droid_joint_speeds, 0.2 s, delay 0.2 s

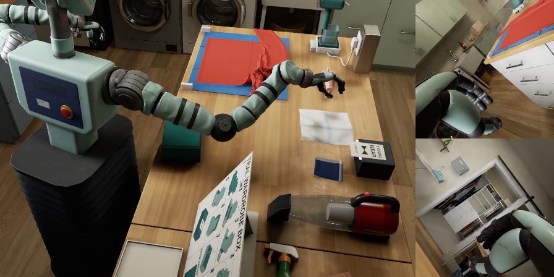R joints 16 67 24 74 22 -69 61, 433 -805 1114, 18 -60 -78, 41 -68 61, 23, tips 13 22 104, 18 57 105, 4 57 105. L joints 57 87 -50 137 66 -62 77, 448 213 1055, 23 -8 -97, -91 33 -24, 22, tips 13 -22 104, 18 -57 106, 3 -57 105. Torso joints 277. Base. Camera -841 -894 1966, 68 30 -67, 42 -91 2

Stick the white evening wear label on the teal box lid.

[0.02, 0.04, 0.38, -0.55, 0.19, 0.16, -0.35, 0.72, 0.000, 0.000, 0.000, 0.000, 0.000, 0.000, 0.000, 0.000, 0.000, 0.00, 0.00, 0.00, 0.00, 0.00, 0.00, 0.00, 0.72, 0.000, 0.000, 0.000, 0.000, 0.000, 0.000, 0.000, 0.000, 0.000, -0.001, 0.000, 0.000, 0.00]
